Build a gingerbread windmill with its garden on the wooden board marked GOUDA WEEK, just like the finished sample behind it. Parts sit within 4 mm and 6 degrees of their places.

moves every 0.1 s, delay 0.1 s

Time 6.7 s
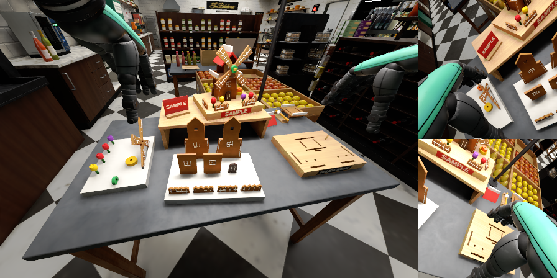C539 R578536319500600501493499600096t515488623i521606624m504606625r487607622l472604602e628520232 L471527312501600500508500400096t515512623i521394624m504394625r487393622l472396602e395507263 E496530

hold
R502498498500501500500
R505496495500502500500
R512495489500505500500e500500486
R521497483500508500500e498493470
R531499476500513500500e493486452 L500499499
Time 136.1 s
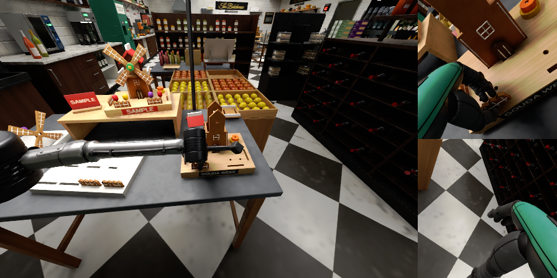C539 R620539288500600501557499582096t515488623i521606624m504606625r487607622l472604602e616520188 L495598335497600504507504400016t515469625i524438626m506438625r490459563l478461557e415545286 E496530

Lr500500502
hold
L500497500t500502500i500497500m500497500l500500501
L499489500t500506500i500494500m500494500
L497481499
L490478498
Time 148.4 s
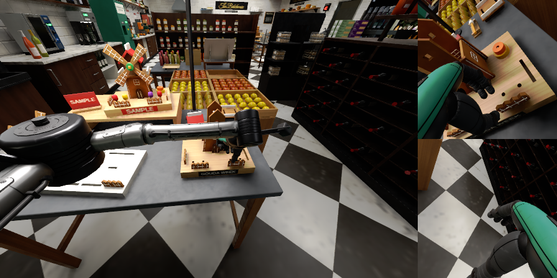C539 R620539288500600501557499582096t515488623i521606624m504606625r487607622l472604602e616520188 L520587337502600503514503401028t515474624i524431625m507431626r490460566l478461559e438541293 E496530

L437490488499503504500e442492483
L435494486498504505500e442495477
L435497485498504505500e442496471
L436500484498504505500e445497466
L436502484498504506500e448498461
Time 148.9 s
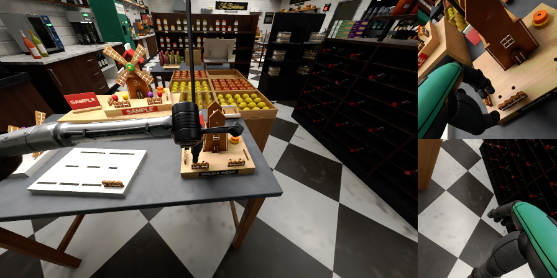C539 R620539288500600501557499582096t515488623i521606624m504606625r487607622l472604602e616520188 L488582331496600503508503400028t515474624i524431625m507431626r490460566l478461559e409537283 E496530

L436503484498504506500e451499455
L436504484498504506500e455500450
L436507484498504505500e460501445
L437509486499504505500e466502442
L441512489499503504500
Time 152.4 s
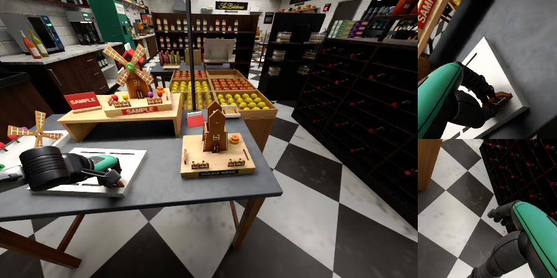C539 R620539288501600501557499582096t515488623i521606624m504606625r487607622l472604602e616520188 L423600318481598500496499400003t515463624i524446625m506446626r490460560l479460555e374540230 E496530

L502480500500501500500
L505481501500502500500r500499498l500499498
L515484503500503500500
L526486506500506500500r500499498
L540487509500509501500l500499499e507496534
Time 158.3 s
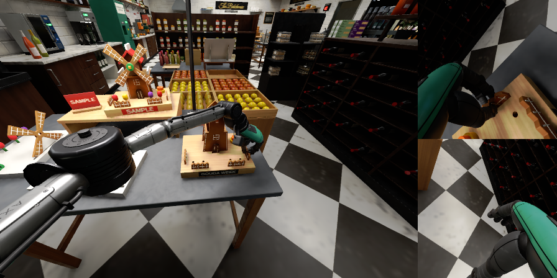C539 R620539288500600501557499582096t515488623i521606624m504606625r487607622l472604602e616520188 L542597352499598518400499497003t515464625i524446625m505447625r490457556l478458551e455546292 E496530

hold
Lt499492498i499503499m500504498
Lt500497500i500501500m500502500
Lt500501500i500499500m500499500
L500500500t500501500i500499500
Lt500502500i500498500m500498500
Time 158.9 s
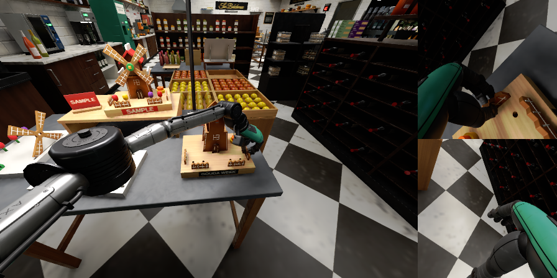C539 R620539288500600501557499582096t515488623i521606624m504606625r487607622l472604602e616520188 L542597352499598518400500497005t515465625i524444625m505446625r490457556l478458551e455546292 E496530

Lt500502500i500497500m500498500
Lt500505499i500495500m500493500r500501501l500501501
Lt500503499i500495500r500501502
Lt500501500r500502506l501502505
Lm501498500r500501504l501501503
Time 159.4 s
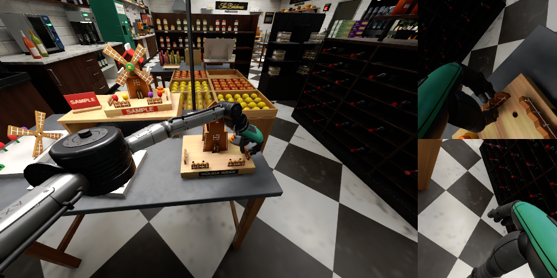C539 R620539288500600501557499582096t515488623i521606624m504606625r487607622l472604602e616520188 L542598352499598518400500497016t515470624i524439625m505439625r490458557l478459552e455547292 E496530

Lr501503504l501501506
Lr500501505
hold
Lr500499503
Ll500500501
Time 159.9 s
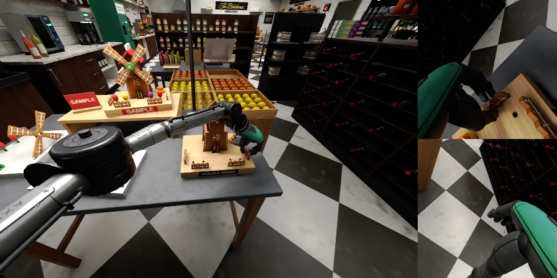C539 R620539288500600501557499582096t515488623i521606624m504606625r487607622l472604602e616520188 L542598352499598518400500497016t515469625i524438625m506438625r490460565l479461559e455547292 E496530

L500498500
L500491500
L499482499
L493477496
L484475492
L472473487500498500500
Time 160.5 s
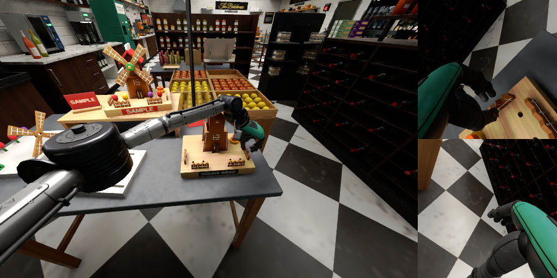C539 R620539288500600501557499582096t515488623i521606624m504606625r487607622l472604602e616520188 L541592351499598518400499497016t515469625i524438625m506438625r490460566l478461560e452544293 E496530

L461473482499495500500e449484498
L451474479499490500500e441482493
L445477478498486500500e438483487
L442481478498483500500e441486482
L440486480497481500500e443488476
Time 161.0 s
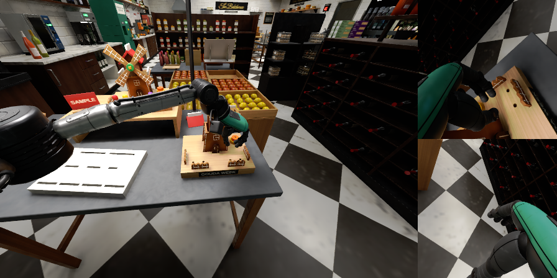C539 R620539288500600501557499582096t515488623i521606624m504606625r487607622l472604602e616520188 L521578343497598519401500484016t515469625i524438625m506438625r490460566l478461560e426536290 E496530

L438489483497479500500
L437493484497478500500
L437494484498476500500
L437496485498475500500e457495460
L437497486498475499500e461496457
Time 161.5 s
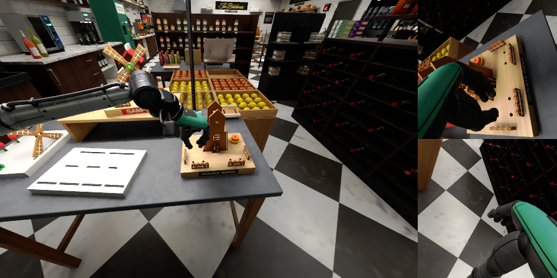C539 R620539288500600501557499582096t515488623i521606624m504606625r487607622l472604602e616520188 L488572333492599514414500449016t515469625i524438625m506438625r490460566l478461560e398532274 E496530

L437497486498474499500
L436498485498474499500
L436498485498473499500
L436499486498473499500
L436499486498474499500
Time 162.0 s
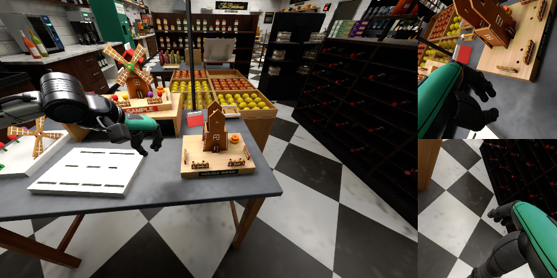C539 R620539288500600501557499582096t515488623i521606624m504606625r487607622l472604602e616520188 L456571325490599507446501416016t515469625i524438625m506438625r490460566l478461560e380533250 E496530

L436500486499475499500
L436500486499475499500
L436500486499476499500
L436501487499477499500
L435501488500479499500
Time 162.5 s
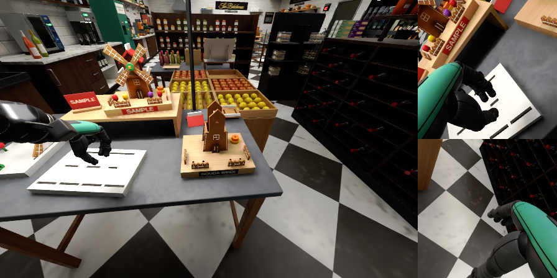C539 R620539288500600501557499582096t515488623i521606624m504606625r487607622l472604602e616520188 L423571317492600501488500401016t515469625i524438625m506438625r490460566l478461560e374535225 E496530

L436502488500480499500
L440502489500483499500e502505472
L446502490500485499500e503506478
L455502492500488500500e502506484
L463503493500491500500e503501488
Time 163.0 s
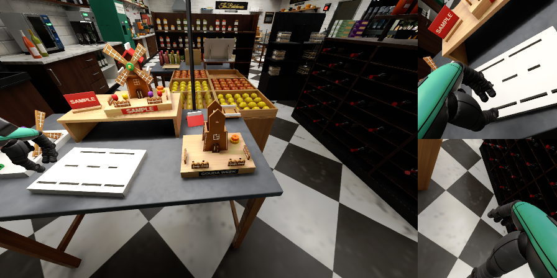C539 R620539288500600501557499582096t515488623i521606624m504606625r487607622l472604602e616520188 L391572311495600499522500402016t515469625i524438625m506438625r490460566l478461560e375537207 E496530

L473503495500494500500e502499493
L481503497500496500500e501500495
L490501499
L497500500500499500500
hold
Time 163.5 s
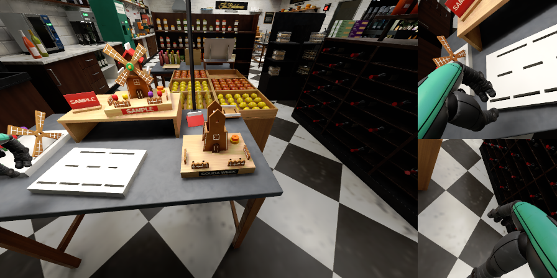C539 R620539288501600501557499582096t515488623i521606624m504606625r487607622l472604602e616520188 L378573309496600499532500405016t515469625i524438625m506438625r490460566l478461560e375538203 E496530

hold
hold
B500501499
B503507494
B508518486
L498502501500500500500 B514532475
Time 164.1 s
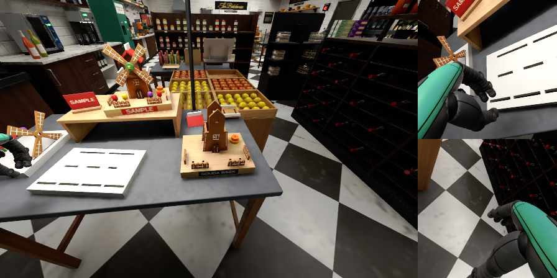C539 R620539288500600501557499582096t515488623i521606624m504606625r487607622l472604602e615520188 L378573309496600499533500405016t515469625i524438625m506438625r490460566l478461560e374538204 E496530

L495504502 B519543466
B524551460
B526555456
B526556455
B524553457
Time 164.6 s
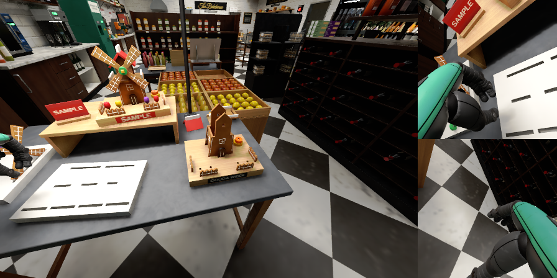C539 R620539288501600501557499582096t515488623i521606624m504606625r487607622l472604602e616520188 L378574309496600499533500406016t515469625i524438625m506438625r490460566l478461560e376538203 E496530

B522547463
B517538470
B511526480
B505512490
hold
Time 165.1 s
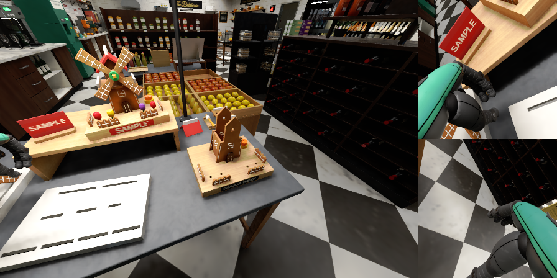C539 R620538288501600501557499582096t515488623i521606624m504606625r487607622l472604602e617520187 L378574309496600498533500405016t515469625i524438625m506438625r490460566l478461560e377538203 E496530

hold
hold
hold
hold
hold
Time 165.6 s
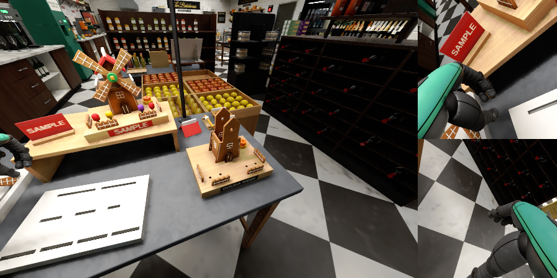C539 R620539288500600501557499582096t515488623i521606624m504606625r487607622l472604602e616520188 L378573309495600499533500405016t515469625i524438625m506438625r490460566l478461560e375538203 E496530

hold
L496494497t500502500i500498500m500498500
L489489495500499500500t500507500i500492500m500492500
L477484490500496500500t500512500i500487500m500487500
L467482485500493499500
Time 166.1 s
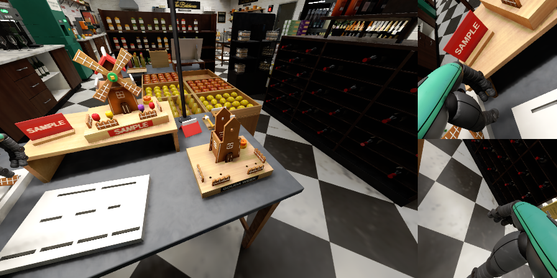C539 R620539288500600501557499582096t515488623i521606624m504606625r487607622l472604602e616520188 L376571308495600499533500406022t515472625i524435625m506435625r490460566l478461560e375538202 E496530

L456479480500489499500
L450478477500485499500
L446484476501481499500e503502491
L444494478501479499500e502504493
L441505480501478500500e501502497
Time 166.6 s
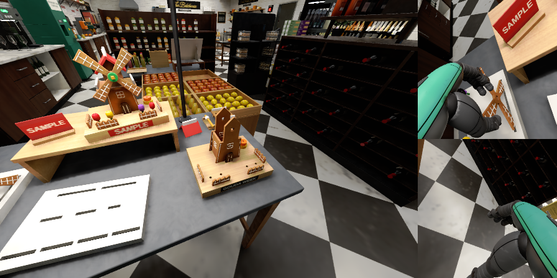C539 R620539288500600501557499582096t515488623i521606624m504606625r487607622l472604602e616520188 L353561298498600499553500415042t515481625i524425625m506425625r490460566l478461560e377538197 E496530

L440512483501478500500e500499500
L440521485501479500500e498499506
L442524490501480500500e496499512
L449530494501483500500
L458533498501486501500
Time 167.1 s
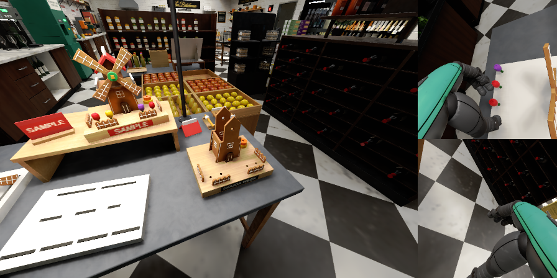C539 R620538288500600501557499582096t515488623i521606624m504606625r487607622l472604602e616520188 L322568289501600500581500442042t515481625i524425625m506425625r490460566l478461560e377538199 E496530

L470535499501489501500
L481532501501492501500
L491526501500495501500
L497519501500497501500
L500510501
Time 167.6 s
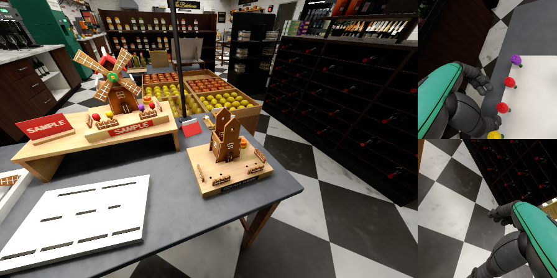C539 R620539288501600501557499582096t515488623i521606624m504606625r487607622l472604602e616520188 L308585289501600502590500457042t515481625i524425625m506424625r490460566l478461560e375538205 E496530

hold
hold
L500500500
L500502500t500495500i500502500m500503500
L499509499501500500500t500493500i500504500m500505500
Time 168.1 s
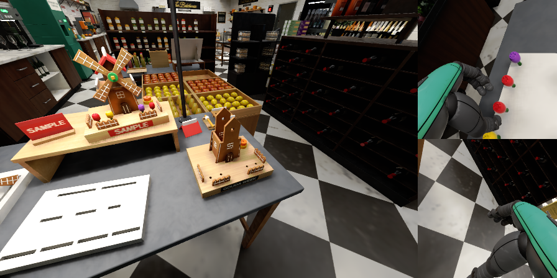C539 R620539288500600501557499582096t515488623i521606624m504606625r487607622l472604602e616520188 L308587289500600502591501458042t515481625i524425625m506425625r490460566l478461560e375538205 E496530

L499515499502500500500t500493500i500504500m500505500
L499518498t500494500i500504500m500505500
L500515499t500495500i500504500m500505500
L500509500t500495500i500504500m500505500
Lt500495500i500504500m500505500
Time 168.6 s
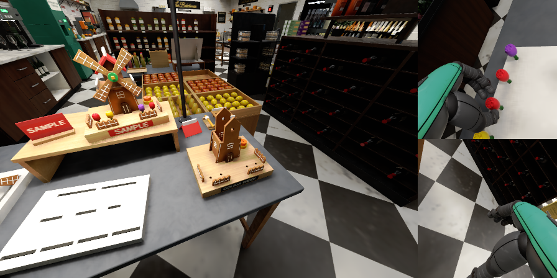C539 R620539288501600501557499582096t515488623i521606624m504606625r487607622l472604602e616520188 L307594289500600503591501458026t515472625i524430625m506432625r490460566l478461560e375538205 E496530

Lt500495500i500504500m500505500
Lt500495500i500504500m500505500
Lt500500499i500504500m500500499
Li500504500m500499499
Lt500494498i499500500m500503499
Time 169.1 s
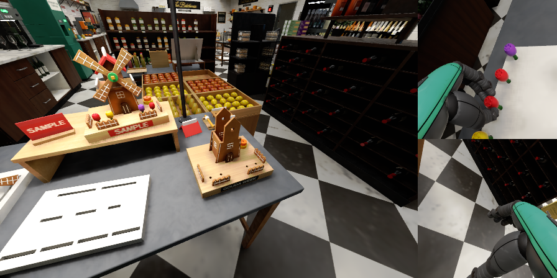C539 R620539288500600501557499582096t515488623i521606624m504606625r487607622l472604602e616520188 L307595289500600504591501458018t515469625i524436625m506436625r490460566l478461560e375538205 E496530

Lt501488498i499501499m500506499r500500498l501500499
Lt501490498m500505499r500500497l501500497
Lt501491498i500504499m500505498
L500500500t500491498m499506498r500500497l500500497
Lt500490497r500500497
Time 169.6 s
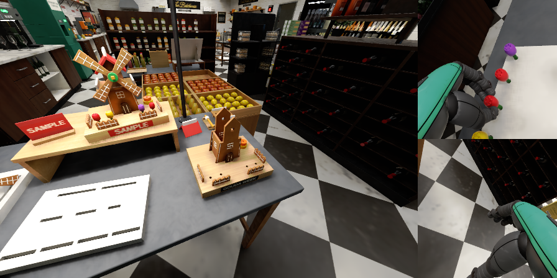C539 R620539288501600501557499582096t515488623i521606624m504606625r487607622l472604602e616520188 L307595289500600504591501458015t515466625i524436625m507437625r490460563l479461557e375538205 E496530

Li499504499r500500497l500500498
Lm500506498r500500497l501499498
L500498500l501499498
L500490500r500499497l500499498
L501479500l500500498
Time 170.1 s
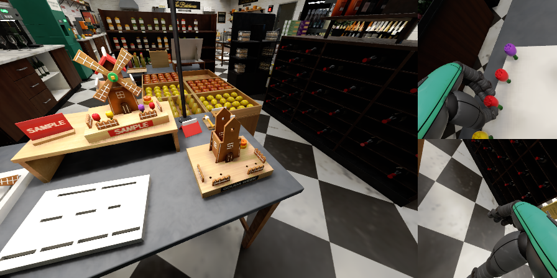C539 R620539288501600501557499582096t515488623i521606624m504606625r487607622l472604602e616520188 L307595289500600503591501458015t515466625i524436625m506437626r491460559l479460553e375538205 E496530

L504468502i499505499l500499498
L510462506t500489497r499499499l500499499
L523458513500502500500e499503501
L535458520500504500500t500488496m500507497r499499499
L544462525500507500500r500498499
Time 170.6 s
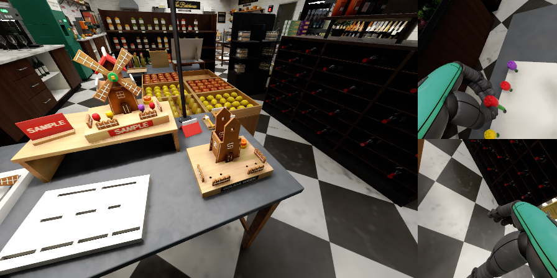C539 R620539288501600501557499582096t515488623i521606624m504606625r487607622l472604602e616520188 L314576292500600504590502457015t515466625i523436626m506437626r490458556l478458551e375538204 E496530

L550467527499510500500
L554471527499512500500
L556474527500513499500
L558478526500515499500
L560482524500516499500
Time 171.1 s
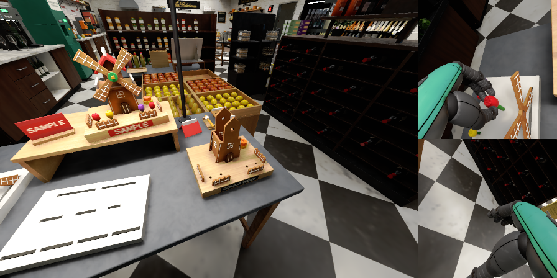C539 R620539288501600501557499582096t515488623i521606624m504606625r487607622l472604602e616520188 L341560305500600504580502440015t515466624i523436626m506437625r490457556l478458551e374537207 E496530

L562487521500517500500
L564490518499518500500
L565494515499518499500
L565497512500519499500
L566500510500519499500
